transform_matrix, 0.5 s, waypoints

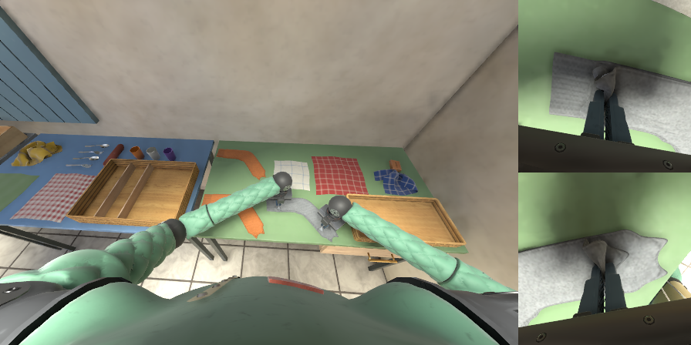R 456 -330 820, 0 0 -100, -82 -57 0, 4. L 578 -109 820, 0 0 -100, 1 -100 0, 4. Base. Head 0 52. Camera 135 -5 1668, 61 0 -79, 0 -100 0
right matrix: 0.567 -0.824 0.002 0.456 -0.824 -0.567 0.004 -0.330 -0.002 -0.004 -1.000 0.820; gripper: 0.004
left matrix: 1.000 0.009 -0.003 0.578 0.009 -1.000 -0.002 -0.109 -0.003 0.002 -1.000 0.820; gripper: 0.004
base: 0.000 0.000 0.000
head: 0.000 0.907

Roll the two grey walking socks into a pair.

right matrix: 0.566 -0.824 0.000 0.452 -0.824 -0.566 0.006 -0.333 -0.005 -0.003 -1.000 0.818; gripper: 0.021
left matrix: 1.000 0.010 -0.003 0.579 0.010 -1.000 -0.001 -0.104 -0.003 0.001 -1.000 0.819; gripper: 0.021
